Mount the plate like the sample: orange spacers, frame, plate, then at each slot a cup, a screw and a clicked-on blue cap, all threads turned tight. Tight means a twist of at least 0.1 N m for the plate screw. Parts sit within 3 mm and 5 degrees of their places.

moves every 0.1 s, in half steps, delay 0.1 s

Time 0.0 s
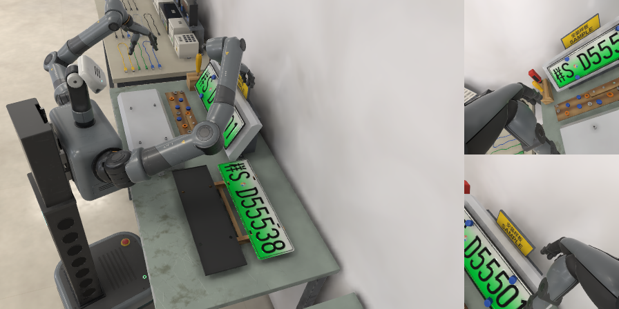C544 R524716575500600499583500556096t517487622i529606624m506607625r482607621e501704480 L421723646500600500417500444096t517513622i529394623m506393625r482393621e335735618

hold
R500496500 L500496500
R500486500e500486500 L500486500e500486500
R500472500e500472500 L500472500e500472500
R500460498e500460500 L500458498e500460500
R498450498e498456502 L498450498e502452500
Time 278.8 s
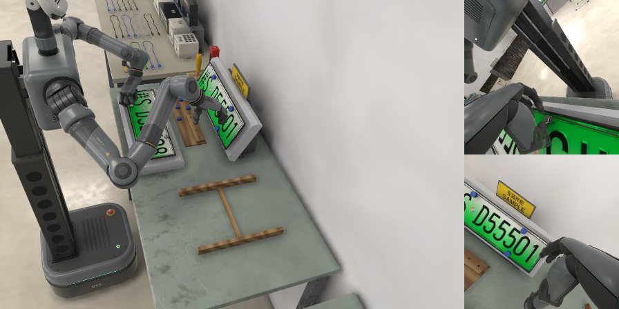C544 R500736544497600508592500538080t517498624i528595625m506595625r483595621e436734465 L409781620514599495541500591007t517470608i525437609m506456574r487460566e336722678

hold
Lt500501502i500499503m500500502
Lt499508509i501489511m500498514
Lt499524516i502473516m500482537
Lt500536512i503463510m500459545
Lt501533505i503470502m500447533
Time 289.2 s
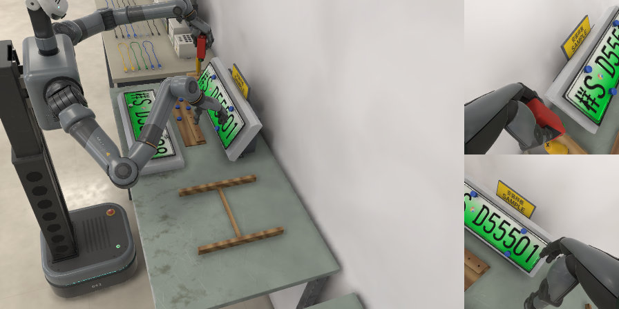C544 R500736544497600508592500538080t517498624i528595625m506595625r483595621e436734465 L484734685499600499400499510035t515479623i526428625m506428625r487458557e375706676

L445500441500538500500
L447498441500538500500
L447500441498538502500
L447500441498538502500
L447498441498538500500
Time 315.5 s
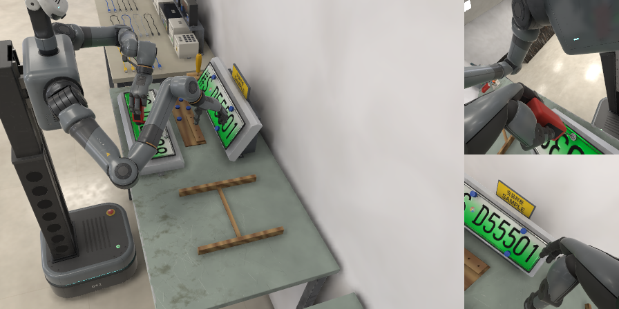C544 R500736544497600508592500538080t517498624i528595625m506595625r483595621e436734465 L430740562498600500509501600034t520480623i526428625m506430624r486457557e395717661

L498492500
L498478500
L512470505
L535468512500502500500t507447473
L561476520500504500500
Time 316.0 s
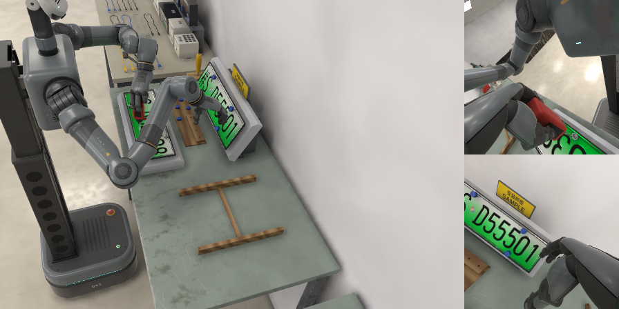C544 R500736544497600508592500538080t517498624i528595625m506595625r483595621e436734465 L432736563499600500509500600034t521480623i526428625m506430624r486457557e396716660

L583490527500504500500
L586498531500504500500e521482483
L578500529500504500500e521484481
L559498522502504498500
L535498512
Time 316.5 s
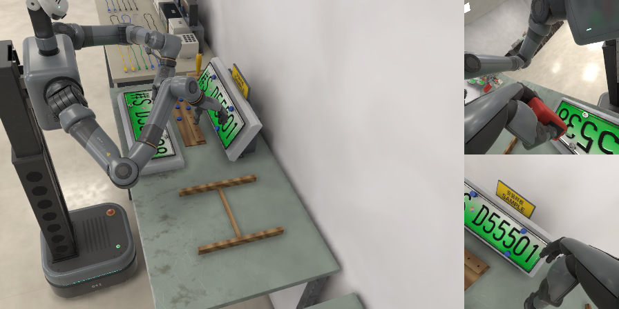C544 R500736544497600508592500538080t517498624i528595625m506595625r483595621e436734465 L451734569498600499513501599034t525480624i526428625m506431624r486457557e402712656

L518496507
L506498502
hold
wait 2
Lt505447473i497530489
hold
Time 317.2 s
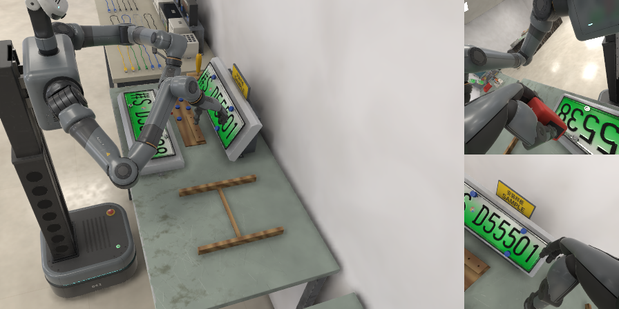C544 R500736544497600508592500538080t517498624i528595625m506595625r483595621e436734465 L456734571499600500514500599034t525480624i526428625m506431624r486457557e404711654

hold
L498510500t501447473m500524487
L498522500
L498524500
L498518500
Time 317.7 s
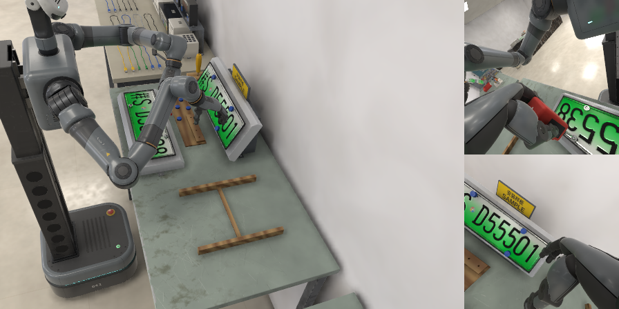C544 R500736544497600508592500538080t517498624i528595625m506595625r483595621e436734465 L456736571498600500514500599033t529480623i526428625m506433623r486457557e403713654

L498512500
L498510500
L498508500
L498510500
L500514500
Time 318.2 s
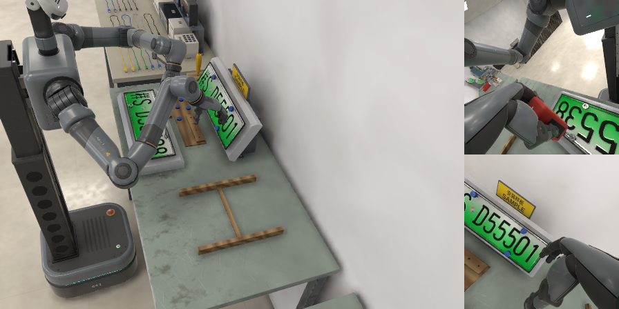C544 R500736544497600508592500538080t517498624i528595625m506595625r483595621e436734465 L456740571499600500514500599033t529480623i526428625m506433623r486457557e402714654

L502516500t499447473m500522488
L502516500
hold
hold
hold
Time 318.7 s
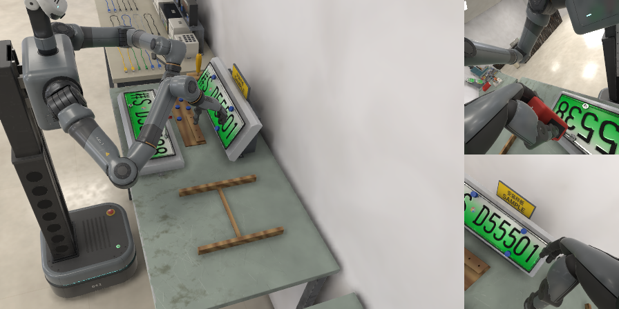C544 R500736544497600508592499538080t517498624i528595625m506595625r483595621e436734465 L456740571499600500514500599033t529480623i526428625m506434623r486457557e402714654

L500516502
Lt498447473
L502516502
hold
L502516500
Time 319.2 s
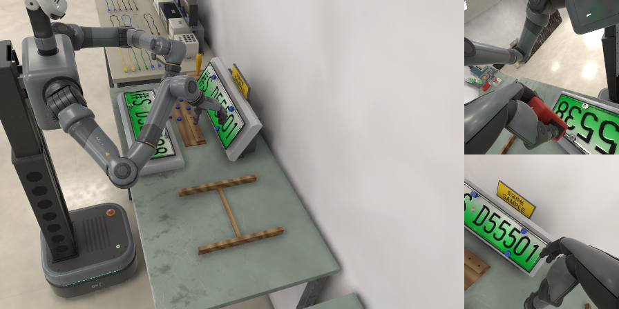C544 R500736544497600508592499538080t517498624i528595625m506595625r483595621e436734465 L456740571499600500514500599033t528480623i526428625m506433623r486457557e402714654

L500516500
hold
hold
L502516502
hold
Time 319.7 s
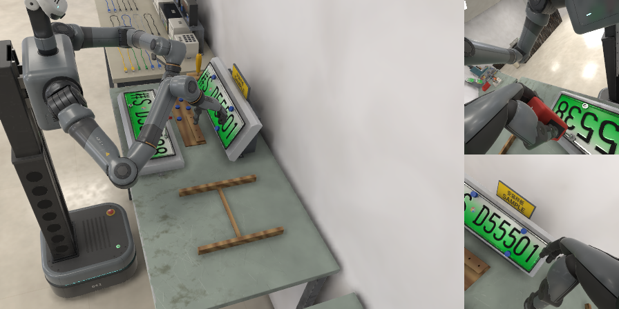C544 R500736544497600508592499538080t517498624i528595625m506595625r483595621e436734465 L456741571499600501514500599033t527480623i526428625m506433623r486457557e402715654

L502516500
L500516500
hold
L502516502
L502516502
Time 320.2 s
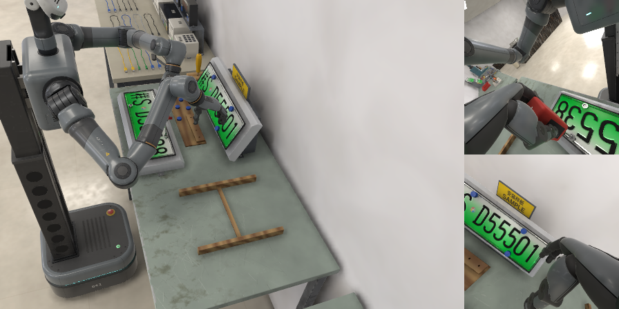C544 R500736544497600508592499538080t517498624i528595625m506595625r483595621e436734465 L456741571499600501514500599033t527480623i526428625m506433623r486457557e402715654

hold
L500516500
hold
L500516500500502502500t497447473m500522489
hold
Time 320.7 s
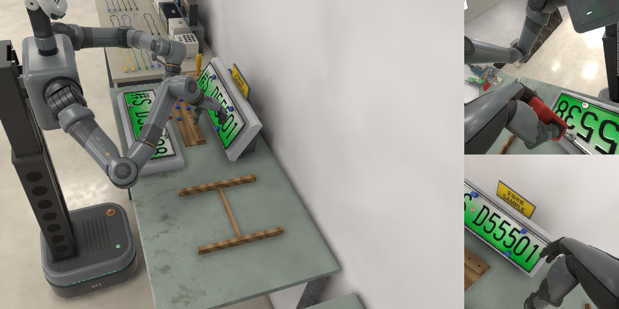C544 R500736544497600508592499538080t517498624i528595625m506595625r483595621e436734465 L456741571499600500513500599032t531480623i526428625m506435623r486457557e402715654

hold
hold
hold
L498510500500502500500t492446473m500519490
L498504502500498500500
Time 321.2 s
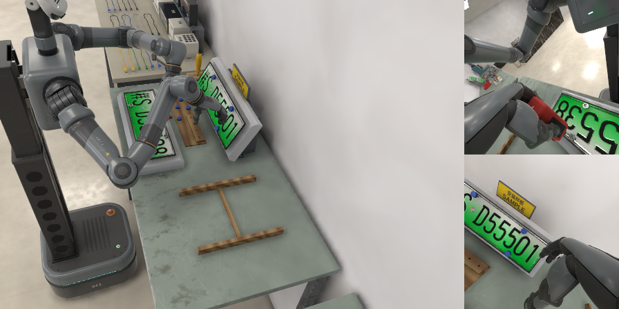C544 R500736544497600508592499538080t517498624i528595625m506595625r483595621e436734465 L456741571499600500512500599032t532481623i526428625m506435622r486457557e402715654

L498502500500496500500
L500498500500496500500
L500496500500496500500
L500494500500494500500t494447473m500521489
L500494500500492500500
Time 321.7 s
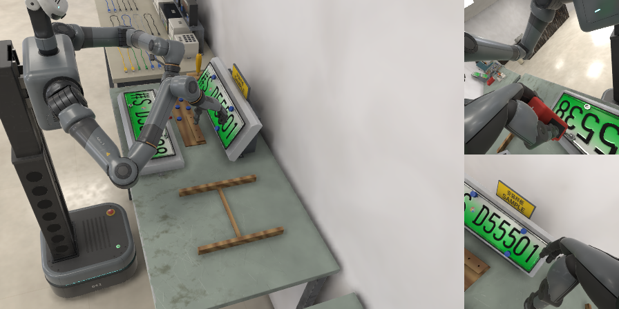C544 R500736544497600508592500538080t517498624i528595625m506595625r483595621e436734465 L456741571499600501506499600033t529480623i526428625m506434623r486457557e401715656

L500492500500492500500
L500492500498492500500
L500492500498492500500
L500490500500492500500
L500490498500492500500
